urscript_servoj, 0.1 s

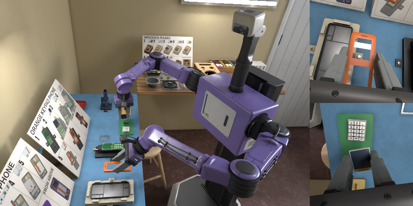R joints 107 76 75 113 59 109 -78, 452 -345 84, 0 0 -100, 98 -18 0, 34. L joints 94 24 84 95 38 69 41, 615 -22 107, 63 -27 -73, -39 -92 0, 47. Torso joints 656. Base. Camera 829 585 848, -43 -71 -56, -87 48 7
servoj([1.8683, 1.3259, 1.3073, 1.9743, 1.0319, 1.9071, -1.3641]) # right
rq_move(164) # right
servoj([1.6382, 0.4257, 1.4645, 1.6621, 0.6682, 1.2003, 0.7088]) # left
rq_move(128) # left
set_torso([0.656])
set_base([0.000, 0.000, 0.0000])

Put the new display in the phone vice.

servoj([1.8333, 1.1560, 1.3618, 1.8569, 1.0633, 1.9141, -0.8835]) # right
rq_move(170) # right
servoj([1.6381, 0.4255, 1.4649, 1.6616, 0.6690, 1.1998, 0.7081]) # left
rq_move(152) # left
set_base([0.000, 0.000, -0.0003])
